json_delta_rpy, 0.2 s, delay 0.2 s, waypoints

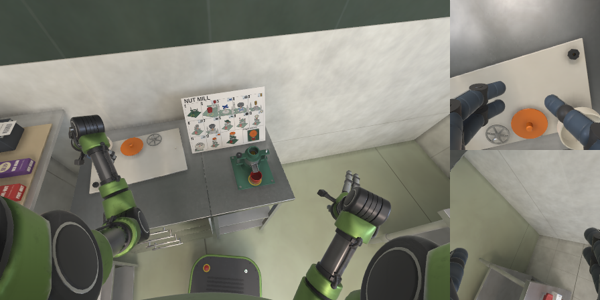R 388 -390 247, 69 -38 -62, 55 -30 78, 126, tips 0 -75 146, 12 74 147, -12 74 147. L 477 536 211, 0 -1 -100, 4 100 -1, 44, tips 0 31 146, 12 -30 147, -12 -30 147. Base. Camera 103 6 918, 54 4 -84, 7 -100 0

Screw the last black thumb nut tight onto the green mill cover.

{"right": {"position": {"x": 0.0, "y": -0.2, "z": 0.0}, "thumb": {"thumb_x": 0.0, "thumb_y": 0.1, "thumb_z": 0.0}, "index": {"index_x": 0.0, "index_y": -0.1, "index_z": 0.0}, "middle": {"middle_x": 0.0, "middle_y": -0.1, "middle_z": 0.0}}, "left": {"position": {"x": -17.9, "y": 40.8, "z": 23.1}, "rotation": {"roll": 0.6, "pitch": 0.1, "yaw": -7.5}, "index": {"index_x": 0.0, "index_y": 0.5, "index_z": -0.1}, "middle": {"middle_x": 0.0, "middle_y": -0.1, "middle_z": -0.1}}, "base": {"forward": 0.1, "left": -0.2, "turn_left": 0.0}}
